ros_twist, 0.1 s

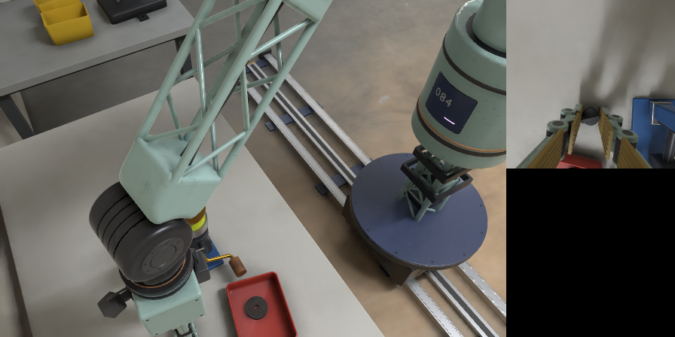R 929 185 840, 0 0 -100, -8 -100 0, 31. Camera 924 438 1582, -28 -53 -80, -88 47 0

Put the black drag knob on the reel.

twist: {linear: {x: -0.002, y: 0.000, z: 0.066}, angular: {x: 0.00, y: 0.00, z: 0.00}}
gripper: {position: 0.000}
